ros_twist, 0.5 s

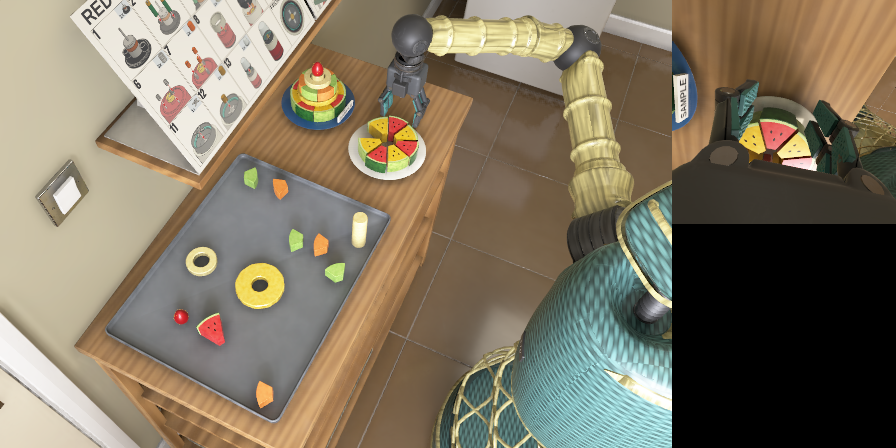R 548 -499 916, -1 -1 -100, -97 24 1, 72. Camera 481 570 2036, 11 -53 -84, -97 -22 1

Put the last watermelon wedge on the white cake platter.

twist: {linear: {x: 0.044, y: 0.100, z: 0.083}, angular: {x: 0.01, y: 0.00, z: 0.07}}
gripper: {position: 0.072}
